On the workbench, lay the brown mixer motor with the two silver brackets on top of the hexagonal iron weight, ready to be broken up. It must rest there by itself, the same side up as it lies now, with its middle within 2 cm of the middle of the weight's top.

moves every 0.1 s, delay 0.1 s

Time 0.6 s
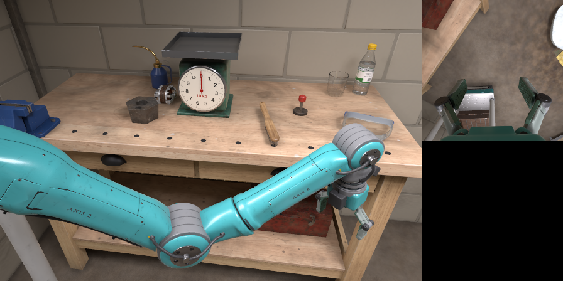C533 R575640378511599505560497420096

R463489537505498490500
R462488537504498491500
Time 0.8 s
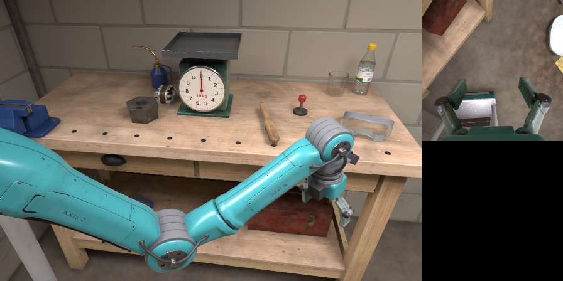C533 R567638386519598509561495421096

R462488537504497492500
R462489537504496492500
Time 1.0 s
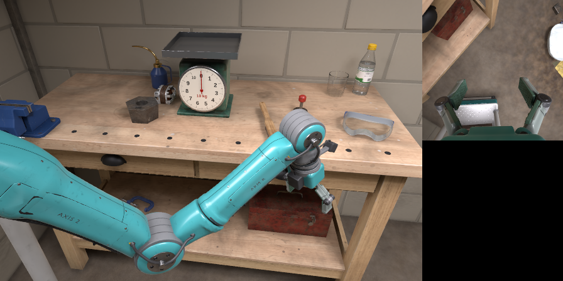C533 R559635394526596512562493422096

R462489536504496493500
R462488536504496494500
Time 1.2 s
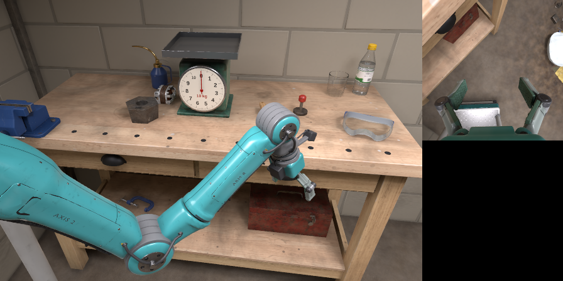C533 R550633402532594515564491423096

R462488536504496495500
R461488536505496495500
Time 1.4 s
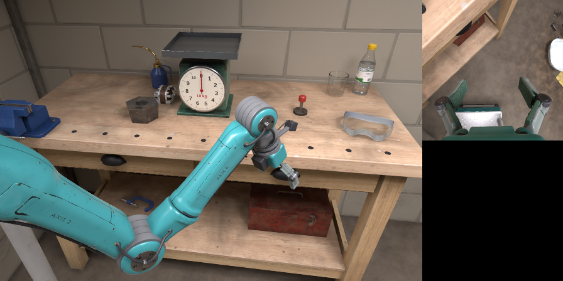C533 R542630410536591519565490425096

R461488535505496495500
R461487535504495496500
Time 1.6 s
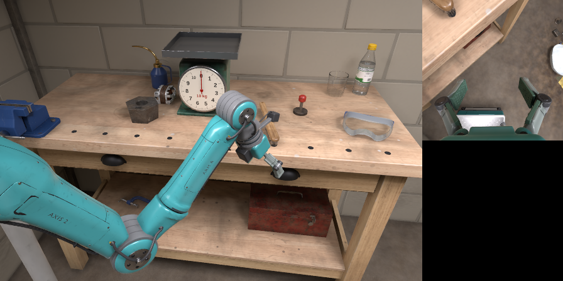C533 R533628418539589523567490427096

R461488535504495496500
R461488535505496496500
